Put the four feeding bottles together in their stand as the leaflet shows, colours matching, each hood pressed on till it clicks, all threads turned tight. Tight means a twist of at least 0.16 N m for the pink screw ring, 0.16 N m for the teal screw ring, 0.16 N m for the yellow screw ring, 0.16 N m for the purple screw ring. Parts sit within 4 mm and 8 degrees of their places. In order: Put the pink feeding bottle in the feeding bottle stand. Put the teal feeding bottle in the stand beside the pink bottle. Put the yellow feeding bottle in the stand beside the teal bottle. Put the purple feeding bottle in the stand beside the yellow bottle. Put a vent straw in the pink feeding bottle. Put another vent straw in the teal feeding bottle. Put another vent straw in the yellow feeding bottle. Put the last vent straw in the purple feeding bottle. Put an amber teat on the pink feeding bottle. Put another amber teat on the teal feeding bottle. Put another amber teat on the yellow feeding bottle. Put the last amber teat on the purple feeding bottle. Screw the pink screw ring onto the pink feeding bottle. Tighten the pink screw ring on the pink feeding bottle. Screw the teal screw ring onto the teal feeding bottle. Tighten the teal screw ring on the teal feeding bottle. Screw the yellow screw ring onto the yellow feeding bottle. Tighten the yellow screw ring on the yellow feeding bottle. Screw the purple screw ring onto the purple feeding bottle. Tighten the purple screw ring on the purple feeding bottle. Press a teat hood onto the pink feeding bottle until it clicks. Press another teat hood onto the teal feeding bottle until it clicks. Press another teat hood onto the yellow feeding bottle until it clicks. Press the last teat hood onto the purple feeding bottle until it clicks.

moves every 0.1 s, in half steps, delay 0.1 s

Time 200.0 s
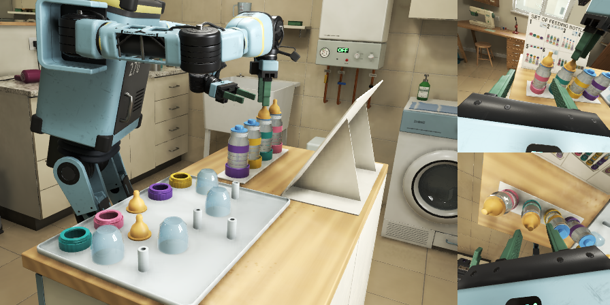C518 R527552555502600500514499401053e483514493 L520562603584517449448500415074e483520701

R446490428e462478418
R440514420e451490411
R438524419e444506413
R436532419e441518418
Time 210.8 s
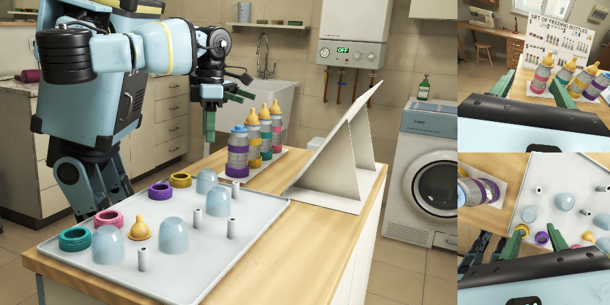C518 R488567481501600499515499401053e419517441 L520562603584518449448500415074e483520701

R448530406
R447530403
R447532403
R449532404
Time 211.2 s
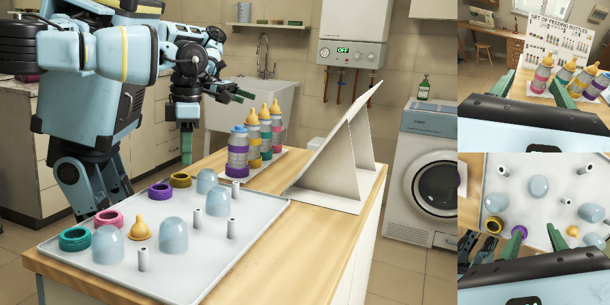C518 R477573461501600500515499401053e400512440 L520562603584518449448500415074e483520701

R449530404499500502500e440484505
R450530408e450492506
R454528416
R462522431500500500500
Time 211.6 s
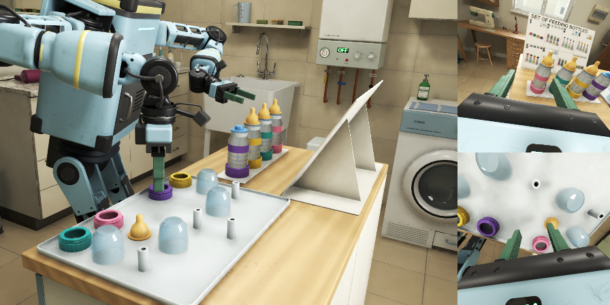C518 R466580440500600500515500401053e389510442 L520562603584517449448500415074e483520701

R472516452
R486506475
R496502491
hold
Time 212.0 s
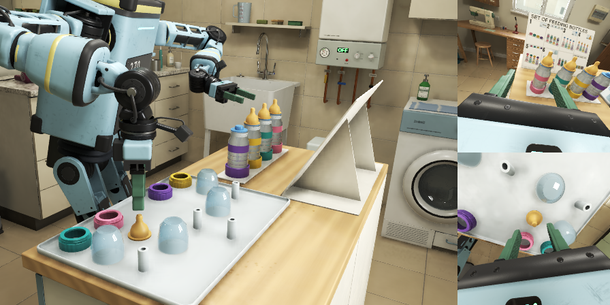C518 R461583432500600500515500401053e387509442 L520562603584518449448500415074e483520701

hold
hold
hold
R499518502
R499540502
